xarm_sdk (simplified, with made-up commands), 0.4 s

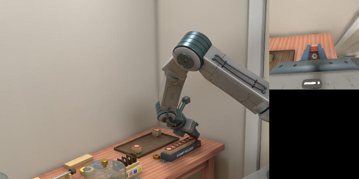R 556 -92 54, 9 -77 -63, -99 -12 0, 23. Camera -575 1154 686, 74 -62 -25, -65 -76 -3
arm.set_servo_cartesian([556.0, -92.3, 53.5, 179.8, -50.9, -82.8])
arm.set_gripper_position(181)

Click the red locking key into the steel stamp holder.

arm.set_servo_cartesian([555.7, -92.2, 37.4, 180.1, -51.0, -83.0])
arm.set_gripper_position(0)
